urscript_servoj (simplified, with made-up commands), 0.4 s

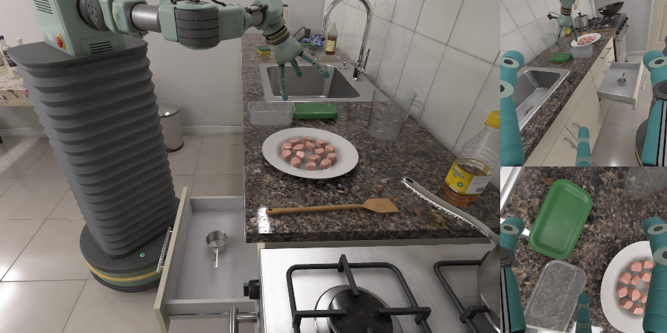R joints 0 90 0 103 -144 88 -52, 436 -640 1052, 36 -38 -85, -73 -68 0, 142, tips 0 -82 147, 71 41 147, -71 41 147. L joints 50 26 -29 90 -90 98 -161, 478 31 1153, -26 -95 -16, -95 21 24, 142, tips 0 82 147, 71 -41 147, -71 -41 147. Torso joints 433. Camera -366 -1159 1377, 59 56 -58, 69 -73 0
right: servoj([-0.0029, 1.5715, -0.0037, 1.7985, -2.5151, 1.5439, -0.9057])
right: rq_move(0)
right: set_thumb([0.000, -0.082, 0.147])
right: set_index([0.071, 0.041, 0.147])
right: set_middle([-0.071, 0.041, 0.147])
left: servoj([0.8660, 0.4571, -0.5008, 1.5734, -1.5621, 1.7157, -2.8177])
left: rq_move(0)
left: set_thumb([0.000, 0.082, 0.147])
left: set_index([0.071, -0.041, 0.147])
left: set_middle([-0.071, -0.041, 0.147])
set_torso([0.433])

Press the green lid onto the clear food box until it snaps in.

right: servoj([0.3691, 1.4781, -0.2858, 1.7940, -2.6158, 1.6657, -1.0108])
left: servoj([0.8664, 0.4562, -0.4987, 1.5741, -1.5632, 1.7169, -2.8159])
